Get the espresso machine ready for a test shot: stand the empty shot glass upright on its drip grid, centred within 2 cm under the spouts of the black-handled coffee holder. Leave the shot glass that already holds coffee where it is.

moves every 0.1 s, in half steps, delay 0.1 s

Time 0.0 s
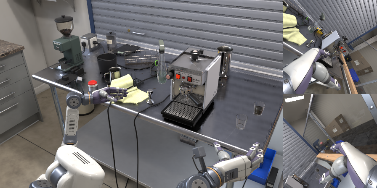C531 R568641402531515594595485471096t515488623i521606624m504606625r487607622l472604602e568689312 L469667525593503464465489407096t515512623i521394624m504394625r487393622l472396602e399739489

hold
B500502504
B500506516
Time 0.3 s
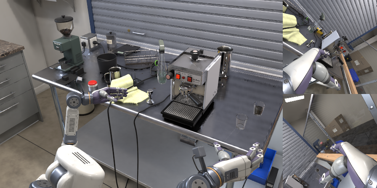C531 R568641402531515594595485471096t515488623i521606624m504606625r487607622l472604602e568689312 L469667525593503464465489407096t515512623i521394624m504394625r487393622l472396602e399739489

B500512531
B500518546
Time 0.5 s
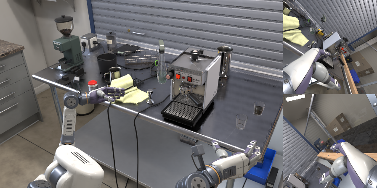C531 R566641406528515595595485474096t515488623i521606624m504606625r487607622l472604602e568689315 L464666526594504467468489406096t515512623i521394624m504394625r487393622l472396602e396739489

B500523558
B502526565
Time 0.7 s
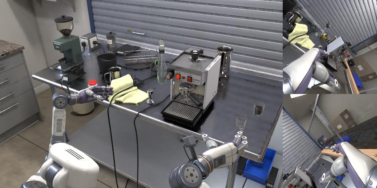C531 R556641423518515597598485484096t515488623i521606624m504606625r487607622l472604602e568689334 L442667532597503477477488403096t515512623i521394624m504394625r487393622l472396602e377739487

B504528570
B504528570
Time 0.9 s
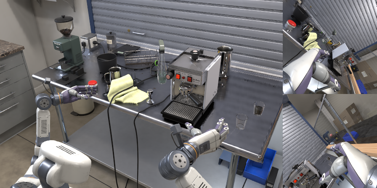C531 R544641439508515599599485494096t515488623i521606624m504606625r487607622l472604602e566689353 L420667536599503487488488401096t515512623i521394624m504394625r487393622l472396602e360739485

B505526567
B507522559
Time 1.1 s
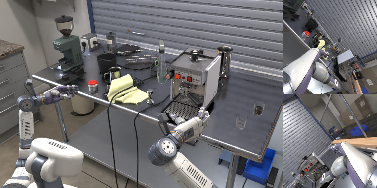C531 R531641455498515599599485504096t515488623i521606624m504606625r487607622l472604602e562689371 L397667538600503498498488401096t515512623i521394624m504394625r487393622l472396602e344739481

B506518548
B504512534
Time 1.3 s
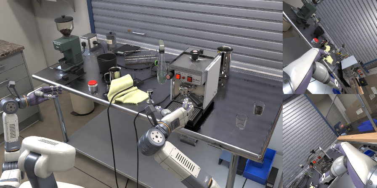C531 R523641464492515599598485511096t515488623i521606624m504606625r487607622l472604602e560689379 L384667538600503504504488401096t515512623i521394624m504394625r487393622l472396602e337739479

B503506519
hold
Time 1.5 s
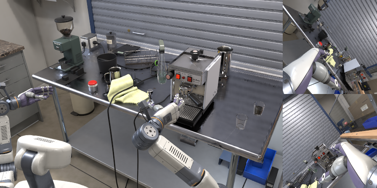C531 R516641470487515598598485515096t515488623i521606624m504606625r487607622l472604602e557689390 L374667538600503509509488401096t515512623i521394624m504394625r487393622l472396602e327739475

hold
hold
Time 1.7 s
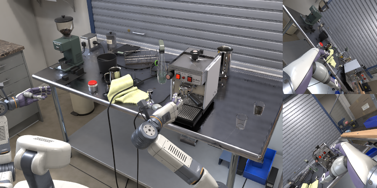C531 R517641470487515598598485515096t515488623i521606624m504606625r487607622l472604602e557689391 L375667538600503509509488401096t515512623i521394624m504394625r487393622l472396602e327739475

hold
hold
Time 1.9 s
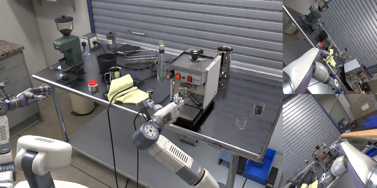C531 R517641470487515598598485515096t515488623i521606624m504606625r487607622l472604602e557689390 L375666538600503508509488401096t515512623i521394624m504394625r487393622l472396602e328739475

hold
hold
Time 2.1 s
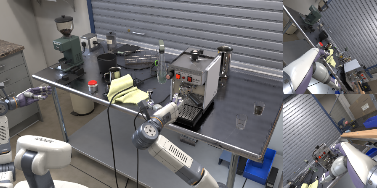C531 R517641470487515598598485515096t515488623i521606624m504606625r487607622l472604602e557689390 L375667538600503509509488401096t515512623i521394624m504394625r487393622l472396602e328739475

hold
hold
R511500513500500502500t500510501i500490501m500490500r500490500l500493504
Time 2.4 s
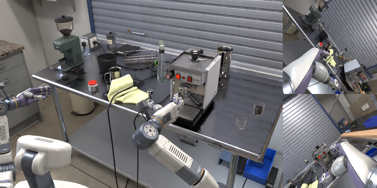C531 R517641470487515598598485515096t515488623i521606624m504606625r487607622l472604602e557689390 L375667538600503509509488401096t515512623i521394624m504394625r487393622l472396602e328739475

R525502526501498506500t500511503i500495502m500497501r500494500l500496502
R544506547502498511500t500502501i500496501m500497500r500497500
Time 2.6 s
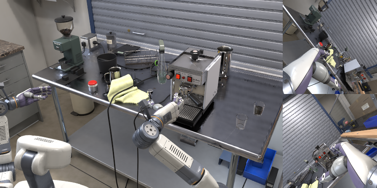C531 R518641472487515598598486515093t515493624i521600626m504602625r488602622l472601604e557689390 L375667538600503509509488401096t515512623i521394624m504394625r487393622l472396602e328739475

R560508561501498515500t500503501i500499500m500499500r500497500l500497501
R576512571502498517500t501520501i500488501m500493499
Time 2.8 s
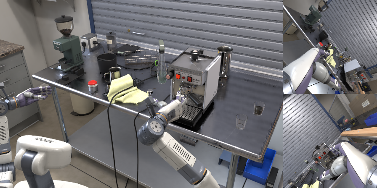C531 R523641477485514598598490516091t515495625i521599626m504602626r487601622l472598606e557690390 L375667538600503509509488401096t515512623i521394624m504394625r487393622l472396602e328739475

R584518573502498517500t500502500i500503499m500497500
R589524568503500515500i500505498m500497500
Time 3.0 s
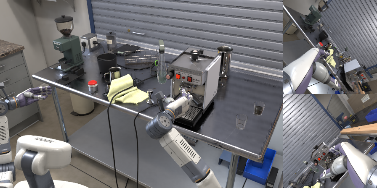C531 R530642484483512598598495517075t515505627i521592628m504597625r488597622l473594607e557692389 L375667538600503509509488401096t515512623i521394624m504394625r487393622l472396602e328739475

R592530564503504513500t500490498i500505498m500499500
R596536557504504511500t500515501i500492501m500493500
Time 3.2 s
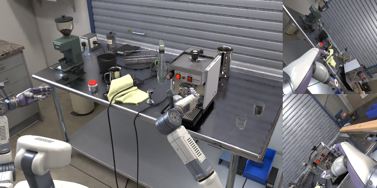C531 R541646492483511598599501517085t515498625i521598626m504597625r488597622l473593608e558695388 L375667538600503509509488401096t515512623i521394624m504394625r487393622l472396602e328739475

R595540551504506509500t500500499i500498500m500499500
R597546543503506507500t500510501i500495501m500497500
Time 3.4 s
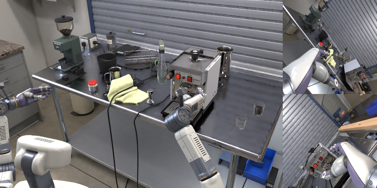C531 R548648497484509598599504516074t515505626i521594626m504594625r488597622l473593608e558696388 L375667538600503509509488401096t515512623i521394624m504394625r487393622l472396602e328739475

R596550539503506507500t500490498i500503499m500503500
R597554533501506504500
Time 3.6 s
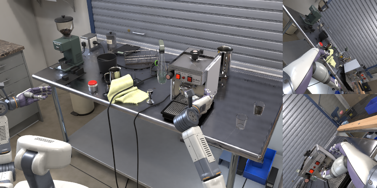C531 R558653501486508599599506514073t515505626i521593627m504594625r488597622l473593608e558697387 L375667538600503509509488401096t515512623i521394624m504394625r487393622l472396602e328739475

R598558527501508504500
R596562518500508502500
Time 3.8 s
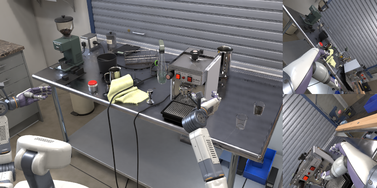C531 R567658504487508599599507512081t515499625i521595626m504595625r488597622l473593608e558699386 L375667538600503509509488401096t515512623i521394624m504394625r487393622l472396602e328739475

R593564514500508502500t500499500
R593566507498508500500
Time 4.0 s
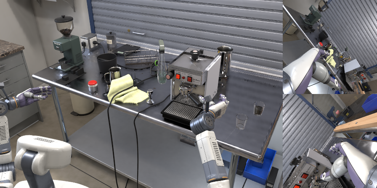C531 R579666507490508599599508509083t515498624i521596626m504596625r488597622l473593608e558700384 L375667538600503509509488401096t515512623i521394624m504394625r487393622l472396602e328739475

R594568501499508498500
R592572493499508498500
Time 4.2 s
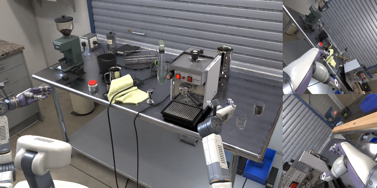C531 R586671507492508599599508507083t515497624i521596626m504596625r488597622l473593608e558701384 L375667538600503509509488401096t515512623i521394624m504394625r487393622l472396602e328739475

R589572488499508498500
R584570483497506497500
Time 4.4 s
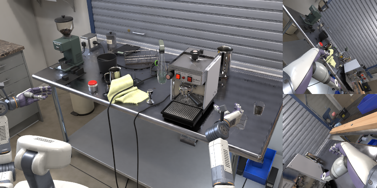C531 R597680506495509600600507504083t515498625i521596626m504596625r488597622l473593608e558702382 L375667538600503509509488401096t515512623i521394624m504394625r487393622l472396602e328739475

R581570480495506495500
R573564476495506495500
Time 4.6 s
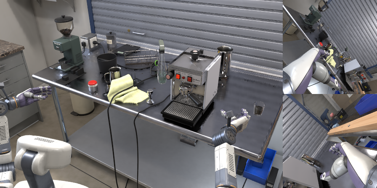C531 R604685505497510599600506503083t515498625i521596626m504596625r488597622l473593608e558702381 L375667538600503509509488401096t515512623i521394624m504394625r487393622l472396602e328739475

R564558474495506495500
R555552474495504495500
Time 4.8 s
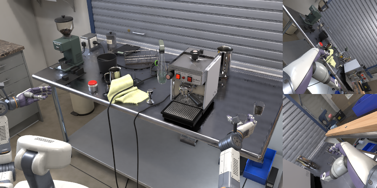C531 R612693502499512599600503500083t515498625i521596626m504596625r488597622l473593608e558703379 L375667538600503509509488401096t515512623i521394624m504394625r487393622l472396602e328739475

R549548474495504495500
R542540479
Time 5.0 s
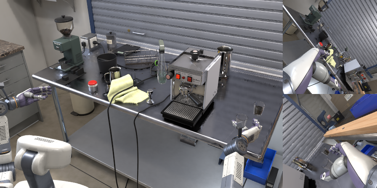C531 R616697500500513599600502500083t515498625i521596626m504596625r488597622l473593608e558703379 L375667538600503509509488401096t515512623i521394624m504394625r487393622l472396602e328739475

R533530483497502497500
R519516490
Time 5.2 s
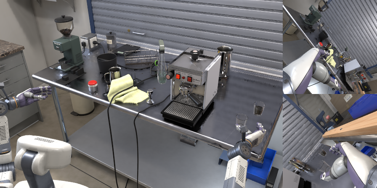C531 R621701498501514599600501499083t515498625i521596626m504596625r488597622l473593608e558703378 L375667538600503509509488401096t515512623i521394624m504394625r487393622l472396602e328739475

hold
hold
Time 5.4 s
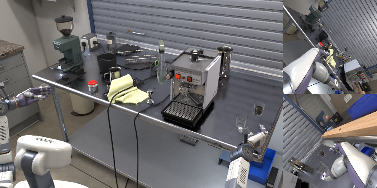C531 R622702497501515599600500499083t515498625i521596626m504596625r488597622l473593608e558703378 L375667538600503509509488401096t515512623i521394624m504394625r487393622l472396602e328739475

hold
R501504515t500504500i500496500m500495500r500495500l500499500
R501510531
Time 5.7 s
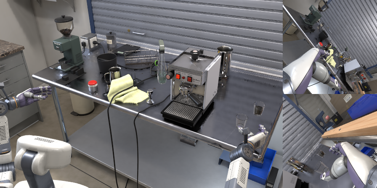C531 R622702497502515599600500498083t515498625i521596626m504596625r488597622l473593608e558703378 L375667538600503509509488401096t515512623i521394624m504394625r487393622l472396602e328739475

R500516551t500504500
R502520564t500504500m500499500r500498500
